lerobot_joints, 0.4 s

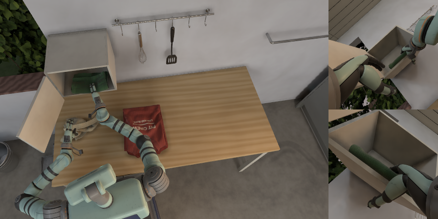R joints 60 11 -37 67 -40 -49 104, 724 -10 1106, 91 11 -41, 42 -6 91, 75, tips 13 -4 104, 18 84 105, 3 84 105. L joints 31 54 -42 123 123 48 -98, 535 148 1075, 87 -29 -40, -38 13 -91, 60, tips 13 -3 105, 18 -76 105, 4 -76 105. Torso joints 282. Base. Camera -152 -208 2335, 44 -14 -89, -30 -96 0
{"right_j1.pos": 60.4, "right_j2.pos": 11.2, "right_j3.pos": -36.8, "right_j4.pos": 66.8, "right_j5.pos": -39.6, "right_j6.pos": -48.8, "right_j7.pos": 103.7, "right_grip.pos": 94, "right_thumb_x.pos": 12.7, "right_thumb_y.pos": -4.3, "right_thumb_z.pos": 104.5, "right_index_x.pos": 17.9, "right_index_y.pos": 83.5, "right_index_z.pos": 105.0, "right_middle_x.pos": 3.2, "right_middle_y.pos": 84.1, "right_middle_z.pos": 105.0, "left_j1.pos": 30.9, "left_j2.pos": 53.8, "left_j3.pos": -41.6, "left_j4.pos": 122.8, "left_j5.pos": 122.7, "left_j6.pos": 47.9, "left_j7.pos": -98.3, "left_grip.pos": 74, "left_thumb_x.pos": 12.8, "left_thumb_y.pos": -3.5, "left_thumb_z.pos": 104.8, "left_index_x.pos": 18.0, "left_index_y.pos": -75.5, "left_index_z.pos": 105.5, "left_middle_x.pos": 3.7, "left_middle_y.pos": -75.6, "left_middle_z.pos": 105.5, "t1.pos": 281.8, "forward.pos": 0.0, "left.pos": 0.0, "turn_left.pos": 0.0}

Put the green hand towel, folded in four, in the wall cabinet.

{"right_j1.pos": 56.0, "right_j2.pos": 11.4, "right_j3.pos": -36.4, "right_j4.pos": 75.9, "right_j5.pos": -36.5, "right_j6.pos": -52.8, "right_j7.pos": 98.6, "right_grip.pos": 92, "right_thumb_x.pos": 12.6, "right_thumb_y.pos": -3.7, "right_thumb_z.pos": 104.5, "right_index_x.pos": 17.8, "right_index_y.pos": 82.1, "right_index_z.pos": 105.2, "right_middle_x.pos": 3.2, "right_middle_y.pos": 82.2, "right_middle_z.pos": 105.1, "left_j1.pos": 31.0, "left_j2.pos": 53.8, "left_j3.pos": -41.6, "left_j4.pos": 122.8, "left_j5.pos": 122.8, "left_j6.pos": 48.0, "left_j7.pos": -98.3, "left_grip.pos": 74, "left_thumb_x.pos": 12.8, "left_thumb_y.pos": -3.1, "left_thumb_z.pos": 104.8, "left_index_x.pos": 18.0, "left_index_y.pos": -75.8, "left_index_z.pos": 105.4, "left_middle_x.pos": 3.7, "left_middle_y.pos": -75.0, "left_middle_z.pos": 105.5, "t1.pos": 281.2, "forward.pos": -0.1, "left.pos": 0.0, "turn_left.pos": 0.0}
